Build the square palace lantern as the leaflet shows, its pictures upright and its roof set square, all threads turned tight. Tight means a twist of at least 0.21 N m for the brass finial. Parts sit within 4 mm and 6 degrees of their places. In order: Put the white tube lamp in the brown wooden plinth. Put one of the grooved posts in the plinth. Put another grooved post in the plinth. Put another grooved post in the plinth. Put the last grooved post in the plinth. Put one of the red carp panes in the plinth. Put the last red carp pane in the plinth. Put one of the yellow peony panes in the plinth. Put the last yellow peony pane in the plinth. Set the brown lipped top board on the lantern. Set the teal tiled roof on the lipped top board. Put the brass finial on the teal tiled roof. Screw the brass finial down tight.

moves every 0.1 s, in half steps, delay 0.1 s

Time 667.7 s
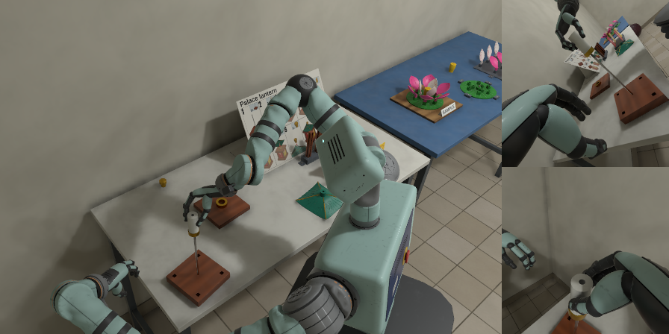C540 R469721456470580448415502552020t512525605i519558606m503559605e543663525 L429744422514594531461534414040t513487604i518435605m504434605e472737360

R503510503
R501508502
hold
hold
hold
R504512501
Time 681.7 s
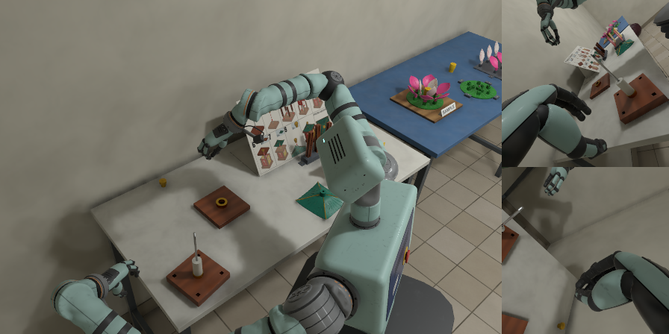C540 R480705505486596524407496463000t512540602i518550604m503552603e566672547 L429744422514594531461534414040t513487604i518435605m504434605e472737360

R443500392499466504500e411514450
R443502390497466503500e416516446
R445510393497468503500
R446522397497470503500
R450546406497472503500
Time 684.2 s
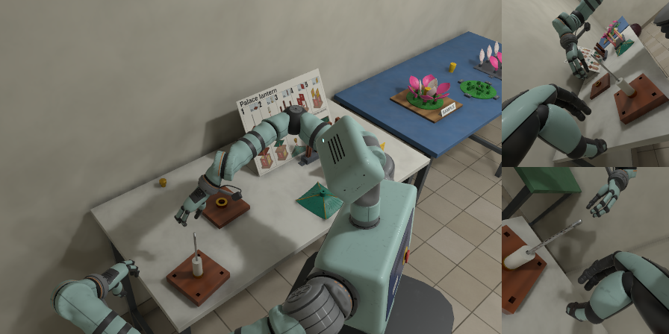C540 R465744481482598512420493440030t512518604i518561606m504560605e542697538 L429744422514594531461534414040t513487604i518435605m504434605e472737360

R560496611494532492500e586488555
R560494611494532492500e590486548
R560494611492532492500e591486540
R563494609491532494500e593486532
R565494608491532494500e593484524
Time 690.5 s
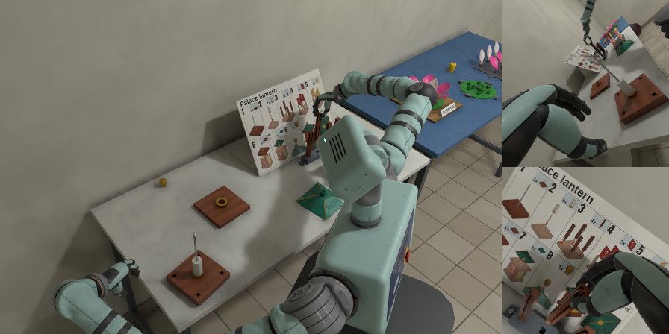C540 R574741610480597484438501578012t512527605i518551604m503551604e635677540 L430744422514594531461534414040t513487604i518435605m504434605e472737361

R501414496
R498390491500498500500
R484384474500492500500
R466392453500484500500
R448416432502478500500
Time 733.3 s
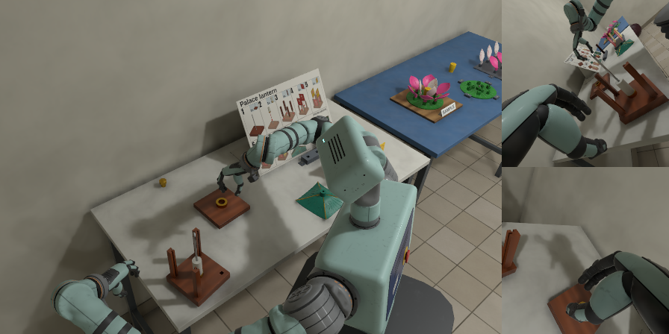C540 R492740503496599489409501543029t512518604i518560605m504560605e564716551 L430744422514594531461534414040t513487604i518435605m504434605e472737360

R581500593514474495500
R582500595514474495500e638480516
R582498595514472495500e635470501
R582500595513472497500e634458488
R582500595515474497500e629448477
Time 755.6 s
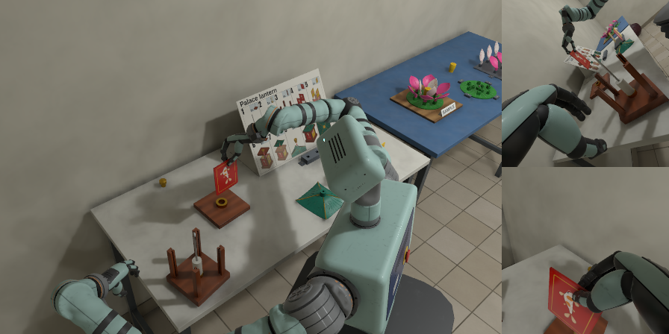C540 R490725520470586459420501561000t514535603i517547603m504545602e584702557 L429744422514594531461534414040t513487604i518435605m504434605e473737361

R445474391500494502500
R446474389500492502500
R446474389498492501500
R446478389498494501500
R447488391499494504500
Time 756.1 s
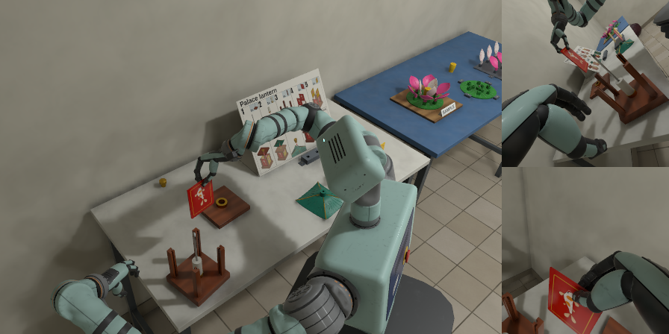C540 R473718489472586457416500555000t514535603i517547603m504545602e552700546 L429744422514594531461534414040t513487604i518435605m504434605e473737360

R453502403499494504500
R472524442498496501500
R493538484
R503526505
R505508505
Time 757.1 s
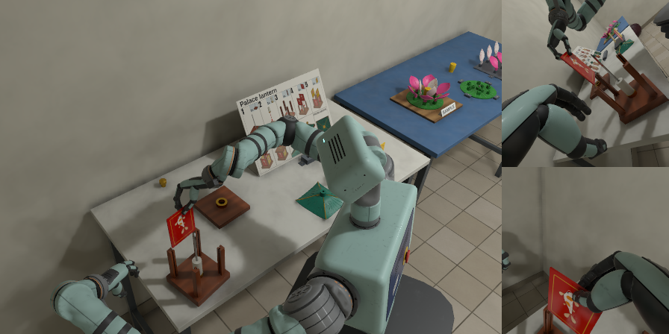C540 R461723466473585455414500551000t514535603i517547603m504545602e536703533 L429744422514594531461534414040t513487604i518435605m504434605e473737360

R505498505
hold
R504496501
hold
hold
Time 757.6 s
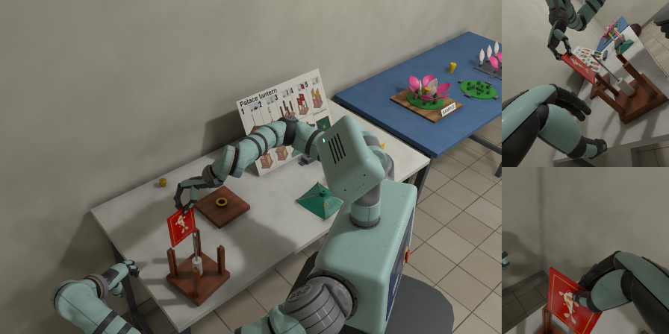C540 R461723467473585455414500551000t514535603i517547603m504545602e537703533 L429744422514594531461534414040t513487604i518435605m504434605e473737360

R501504502
R499510506498500501500
hold
R503500503
R504498501
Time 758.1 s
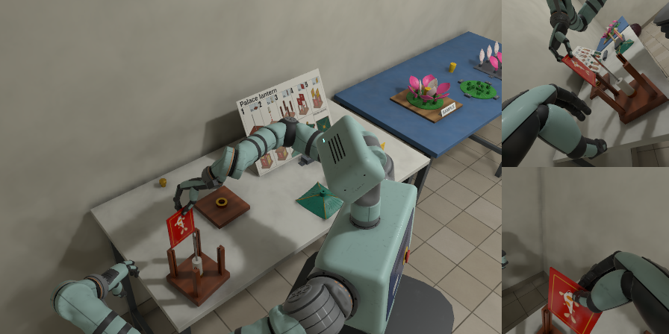C540 R460725467473585454414500551000t514535603i517547603m504545602e537705533 L429744422514594531461534414040t513487604i518435605m504434605e473737360

hold
hold
R504504501
R502510500
R502506500
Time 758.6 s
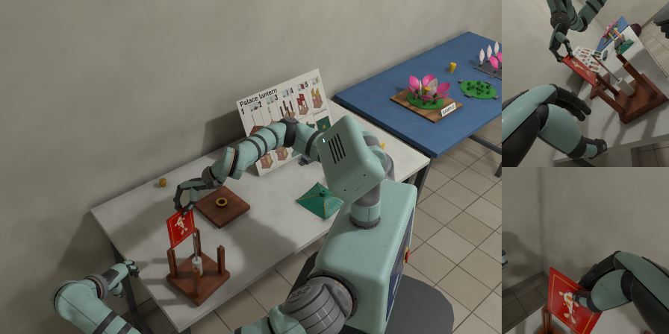C540 R460725467473585454414500551000t514535603i517547603m504545602e537705533 L429744422514594531461534414040t513487604i518435605m504434605e473737360

hold
hold
hold
hold
R506510499501500502500
R509524496505500505500
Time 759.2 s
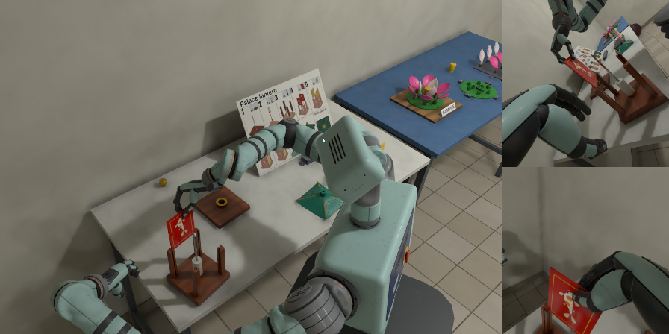C540 R460727467473585454414500551000t514535603i517547603m504545602e537706533 L429744422514594531461534414040t513487604i518435605m504434605e473737360

R507542496
R504558499501500502500
R504566501
R504566501
R504566501
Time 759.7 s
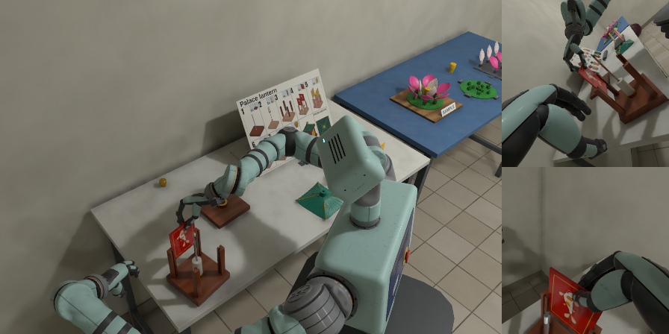C540 R461740467471585456414496551000t514535603i517547603m504545602e539715533 L429744422514594531461534414040t513487604i518435605m504434605e473737360

R504562501
R504544501
R504526501
R502510500
R502502500
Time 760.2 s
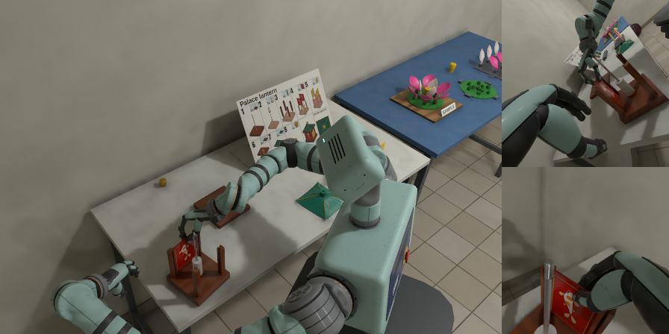C540 R461755467471585456414496551000t514535603i517547603m504545602e541725532 L429744422514594531461534414040t513487604i518435605m504434605e473737360

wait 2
Rt500506498i500497499
Rt500502499i500499499m500499499
Rt500499500i500501500m500501500
Rt500499500i500501500m500502500
Rt500498500i500502500m500502500
Ri500502500m500502500
hold
Rt499496500i500502501m500501501
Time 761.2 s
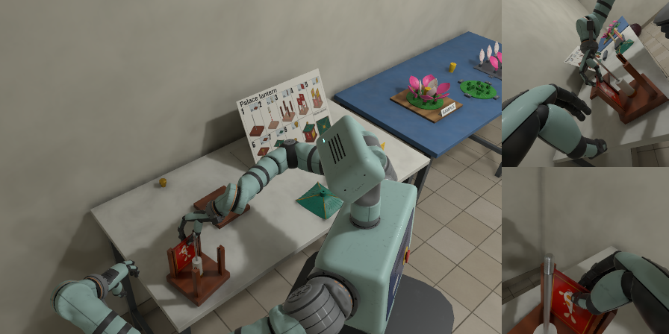C540 R461756467470585456414496551003t514532604i517549603m504547602e541726532 L429744422514594531461534414040t513487604i518435605m504434605e473737360

Rt499495500m500503502
Rt499495501m499504503
Ri501501501
hold
Rt500499500m500501501
Ri500501500
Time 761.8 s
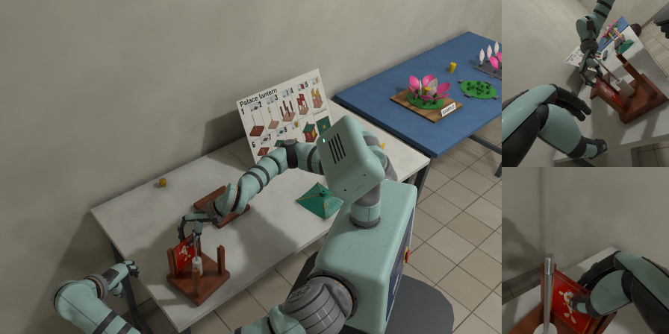C540 R461756467470585456414496551012t513527605i518552605m503552605e541726532 L429744422514594531461534414040t513487604i518435605m504434605e473737360

Rm500501500e504528493
Re510558482
Re513568472
R505488505t500496500i500503500m500504500e513550478
R511474513e509516498
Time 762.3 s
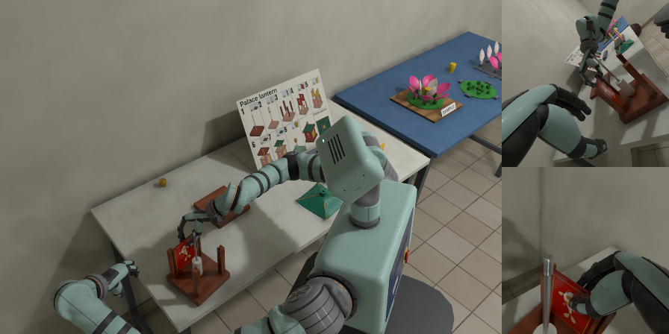C540 R461755467471585456414497551014t513526604i518553605m503553605e543735529 L429744422514594531461534414040t513487604i518435605m504434605e472737360

R519458523t500497500
R526442537
R537436554500502500500
R551440573500506498500
R562446588502506499500
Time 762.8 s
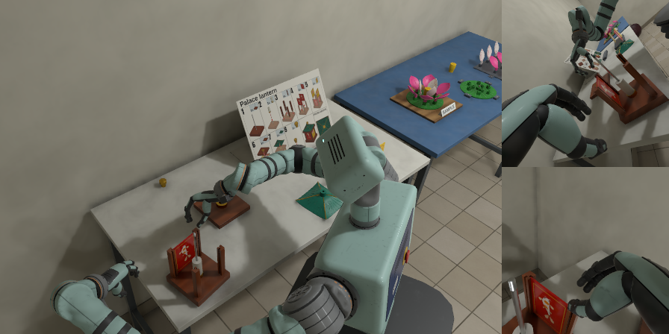C540 R468742477470585457415496552021t513523604i518556605m503556605e547733535 L429744422514594531461534414040t513487604i518435605m504434605e472737360

R566450594502506499500
R566454596503506497500
R566454596503506497500
R566454596503506497500
R566456596503508497500
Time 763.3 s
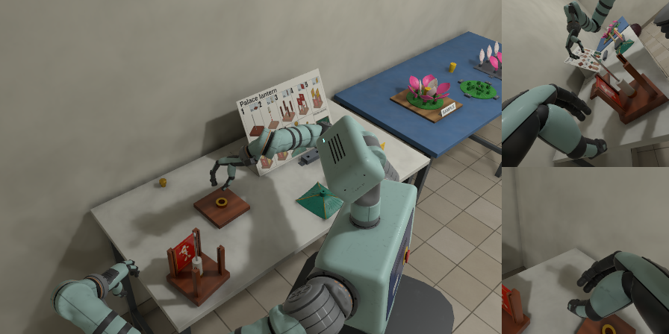C540 R486730503468586460418496557021t513523604i518556605m503556605e569722551 L429744422514594531461534414040t513487604i518435605m504434605e472737360

R568458596501508494500
R573462593501506494500e609454517
R578466590503508497500e616458506
R584474589503508497500e623452494
R590480583503508497500e628450481
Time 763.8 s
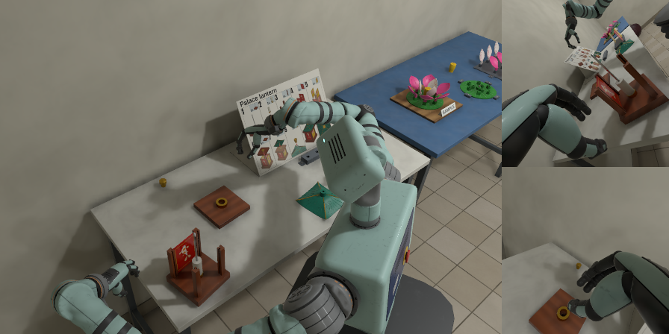C540 R505720528468588464422497563021t513523604i518556605m503556605e599709558 L429744422514594531461534414040t513487604i518435605m504434605e472737360

R592486573503508497500e611486475
R596494565503506495500e586544475
R600504562503508495500e572578472
R607510560503508495500e564580464
R611518553501508494500
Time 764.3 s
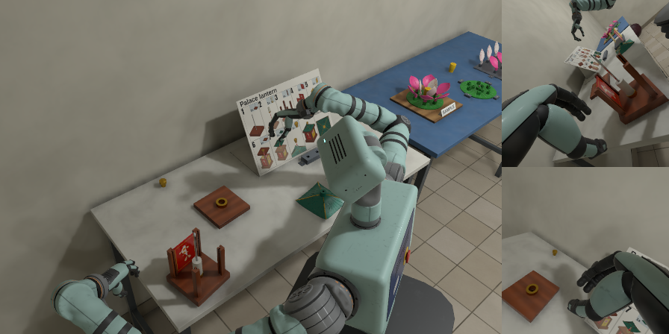C540 R532719547468589469426497568021t513523604i518556605m503556605e627713550 L429744422514594531461534414040t513487604i518435605m504434605e472737361

R613526545501508494500
R613532537503508495500
R614536531503508495500
R613540526501508494500e552556428
R612542522501506494500e542552428
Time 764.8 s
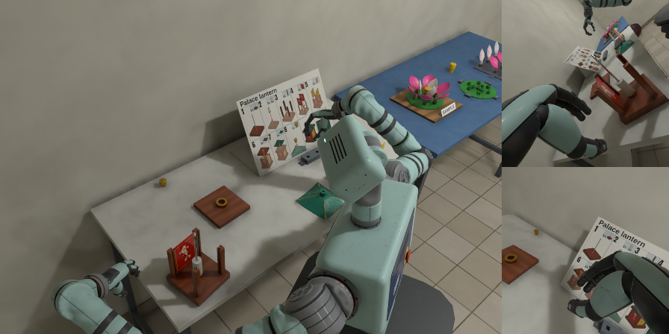C540 R562728558468591473431498573021t513523604i518556605m503556605e645733534 L430744422514594531461534414040t513487604i518435605m504434605e472737361

R614544522501506494500e538546425
R614546522501508494500e531538427
R612546522501508496500e524534432
R608550521501506496500e517530438
R604556520501506494500e507530444
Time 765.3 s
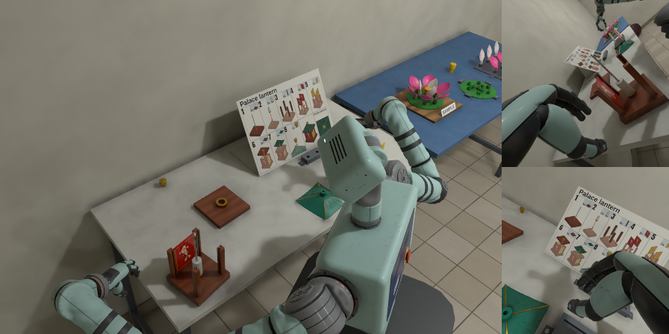C540 R593740564469592476436499577021t513523604i518556605m503556605e654746513 L430744422514594531461534414040t513487604i518435605m504434605e472737361

R587562516499506496500e494534455
R546566507e479540466
R514562501e472540477
R502550500500500498500e473534483
R500534498e480524489
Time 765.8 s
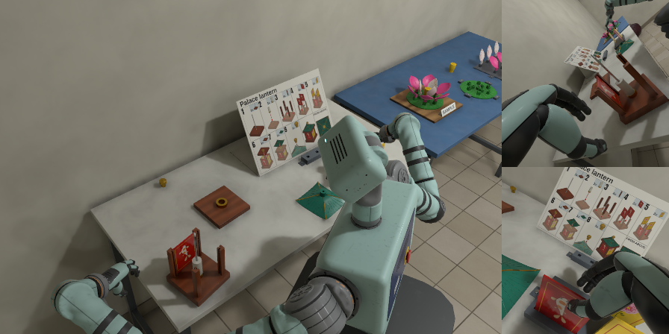C540 R607756567470592477438500579021t513523604i518556605m503556605e651757501 L430744422514594531461534414040t513487604i518435605m504434605e472737361

R500514498
hold
hold
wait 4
R501498496
hold
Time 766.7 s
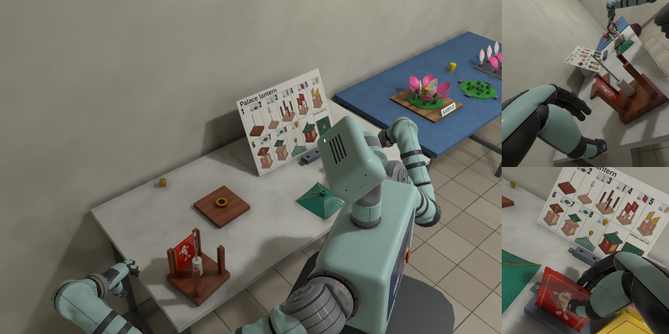C540 R607761567471593477438500579021t513523604i518556605m503556605e648760500 L430744422514594531461534414040t513487604i518435605m504434605e472737361

hold
Rt500503500i500498500m500497500
Rt500504500i501496499m500495498
hold
Rt500504500i500496499m500495498
Rt500505500
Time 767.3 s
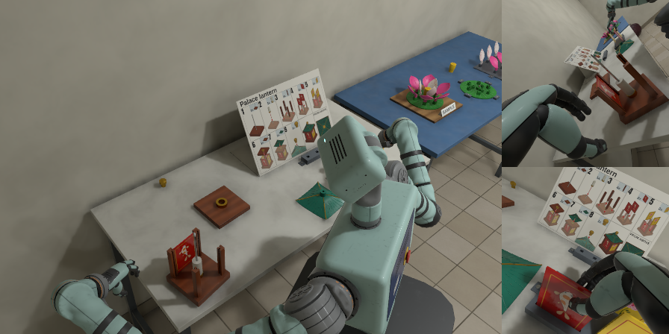C540 R607761566471593477438500579014t513526604i518552604m504552604e648760500 L430744422514594531461534414040t513487604i518435605m504434605e472737361

Rt500505500i500497500m500497499
Rt501505499i500497500m500497499
Rt501506499m500497499
Rt501506499i500496499m500497499
Rt501505499i500496499m500497499
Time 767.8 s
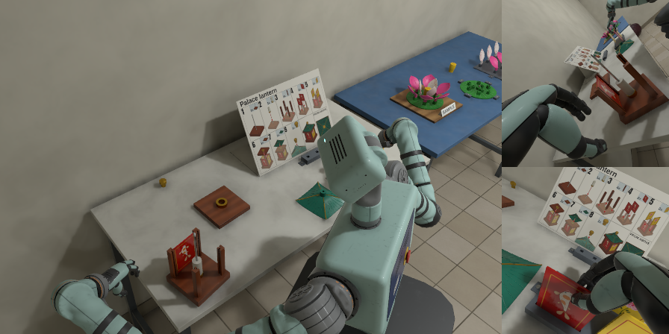C540 R607761566471593477438500579002t514532604i518548604m504547602e648760500 L430744422514594531461534414040t513487604i518435605m504434605e472737361

Rt501507498i499496498m500497499
Rt501508497i499496498
R502494499i499496498m500497499
R502482499
R500468498
R500458498m501496498
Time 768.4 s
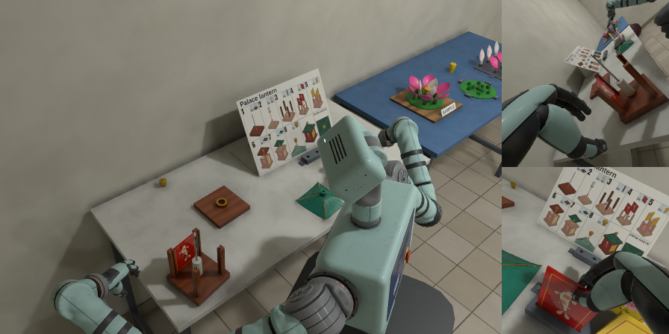C540 R607759566471593477438500579000t514535604i518546603m503546602e649759500 L430744422514594531461534414040t513487604i518435605m504434605e472737361

R502452499
R502450499e518470519
R500452498
R500470500
hold
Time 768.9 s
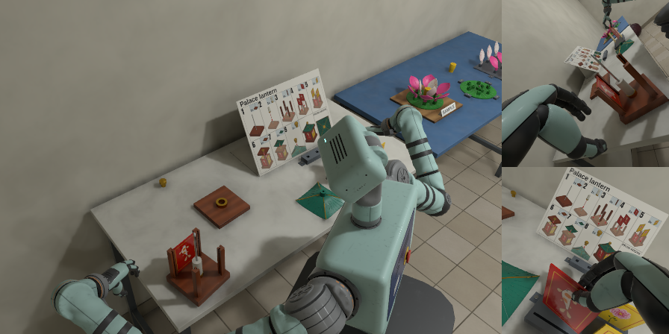C540 R607747566471593477438500579000t514535604i517547603m504545602e655750504 L430744422514594531461534414040t513487604i518435605m504434605e472737361

R502496499
hold
Re493506503
Re468528515
Re445546526
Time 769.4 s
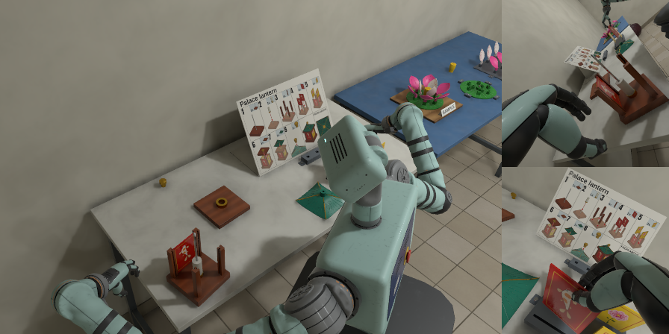C540 R607746566471593477438500579000t514535604i517547603m504545602e655750505 L430744422514594531461534414040t513487604i518435605m504434605e472737361

Re435548532
Re437538533
Re442528530
Re449522525
R502490499e468508523
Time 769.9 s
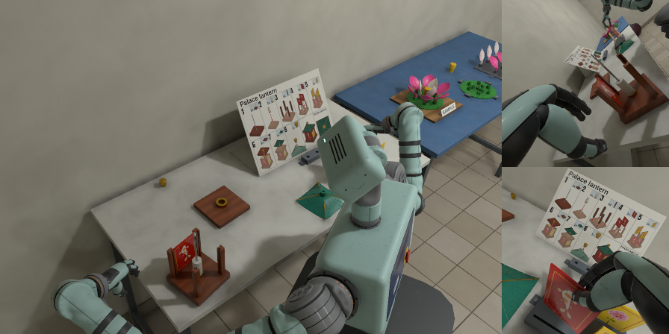C540 R607746566470593477438500579000t514535604i517547603m504545601e639761512 L429744422514594531461534414040t513487604i518435605m504434605e472737361

R500470498
R493444496
R470422487500498500500
R444410475500496500500e526442545
R418416464500494500500e506446553
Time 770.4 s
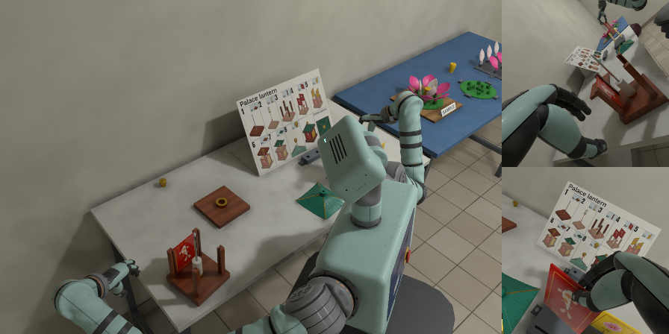C540 R602733565471593477438500578000t514535604i517547603m504545601e641755519 L430744422514594531461534414040t513487604i518435605m504434605e472737361

R400428460500494502500e491450555
R395436459499494504500e478448561
R393440457499494504500e468446565
R394440455499494504500e458438566
R394442455499492504500e450430564
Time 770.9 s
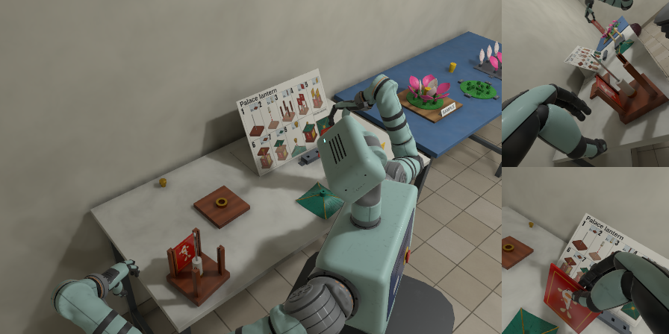C540 R574715554473593475433501575000t514535604i517547603m504545601e639739535 L430744422514594531461534414040t513487604i518435605m504434605e472737361

R392444452499492504500e443424561
R393446450499494504500e438418555
R394450444501494504500e440410546
R396456437501492504500e445402534
R398460427499492506500e447390523
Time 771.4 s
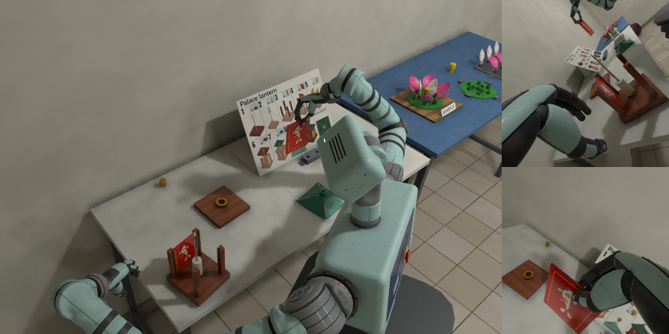C540 R544702541475593473429501570000t514535604i517547603m504545601e625715551 L430744422514594531461534414040t513487604i518435605m504434605e472737361

R410468430499492506500e464386506
R437480446e481404494
R460488460499496506500e493428488
R471492466e485452492
R472492471499496504500e459488509
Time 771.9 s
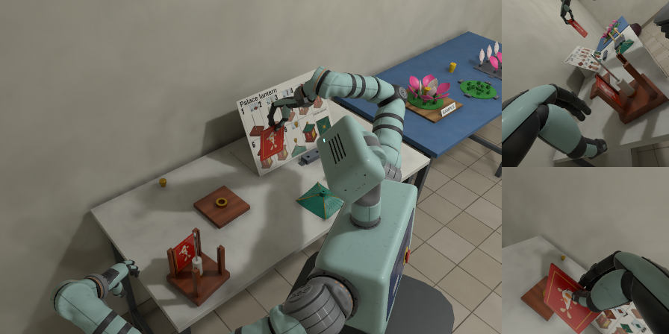C540 R525697526475593472425501567000t514535604i517547603m504545601e618686552 L430744422514594531461534414040t513487604i518435605m504434605e472737361

R467492468e433516523
R452494450497496503500
R435500419498494501500
R430506397500492502500
R432512388501492502500
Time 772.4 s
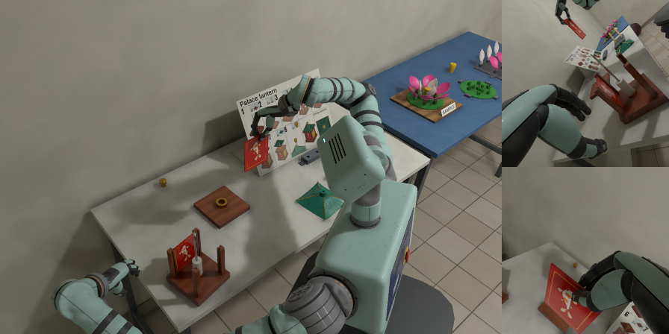C540 R511697512476592469423501563000t514535604i517547603m504545601e595687556 L430744422514594531461534414040t513487604i518435605m504434605e472737361

R440520387500492502500e361504472
R446526387499492504500e372506460
R450530388497492503500e382506450
R452530388498492501500e389506439
R452534388498494501500e394510428
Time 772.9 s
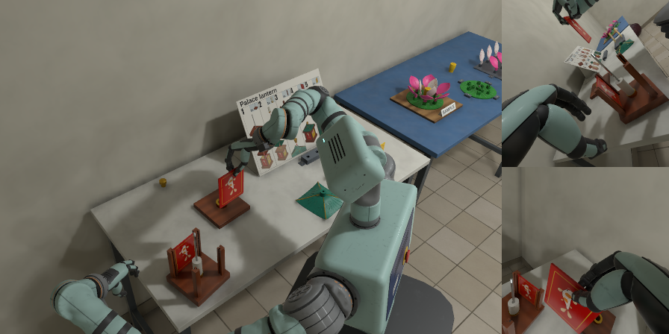C540 R496703484477592468419500558000t514535604i517547603m504545601e558685547 L429744422514594531461534414040t513487604i518435605m504434605e472737361

R450534388498494501500e403518424
R453540393498492501500e414530420
R458550400497492503500e428542424
R471554430e451548445
R490552471e480550481
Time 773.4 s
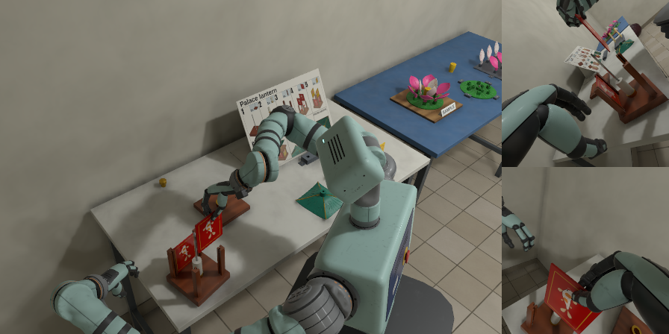C540 R481715454479592467415500553000t514535604i517547603m504545601e532689526 L429744422514594531461534414040t513487604i518435605m504434605e472737360

R500536498
R503514503
hold
hold
hold
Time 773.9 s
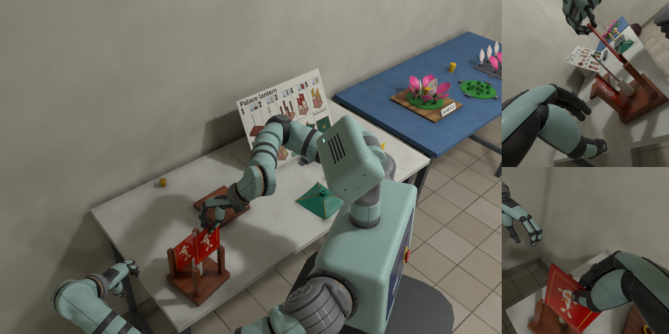C540 R480723450478591466415499553000t514535604i517547603m504545601e529696523 L429744422514594531461534414040t513487604i518435605m504434605e472737361

R503500503500498500500
R505504503498496501500
R506506501498494501500
R506504501
R504500501500498502500
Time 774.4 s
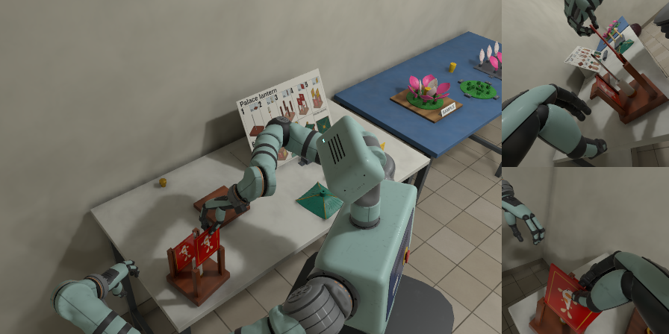C540 R480725450479591465413500550000t514535604i517547603m504545601e530698524 L429744422514594531461534414040t513487604i518435605m504434605e472737361

hold
R504498501
hold
hold
hold
R504496501
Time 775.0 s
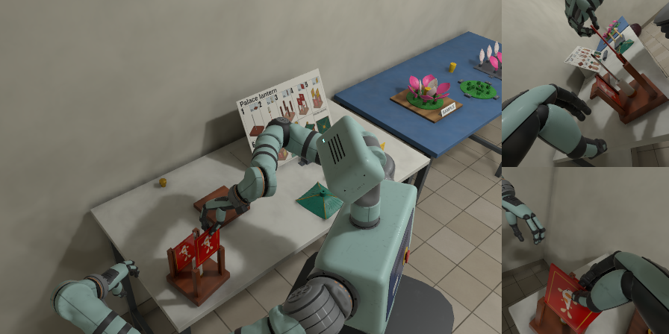C540 R480725450479591464413499549000t514535604i517547603m504545601e530699525 L429744422514594531461534414040t513487604i518435605m504434605e472737360

R506496501
hold
hold
hold
R502504500
R502510500
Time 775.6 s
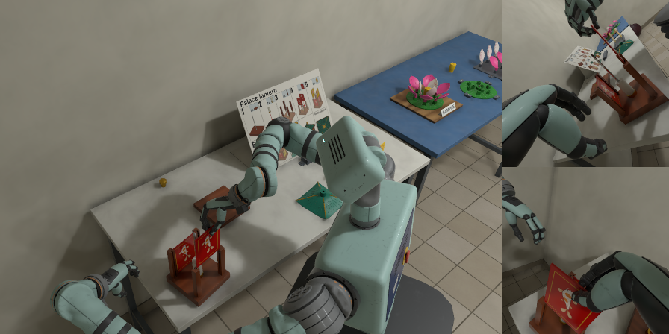C540 R480725450479591464413499549000t514535604i517547603m504545601e530699525 L429744422514594531461534414040t513487604i518435605m504434605e472737361

R503508503
hold
hold
hold
R502510500498500500500
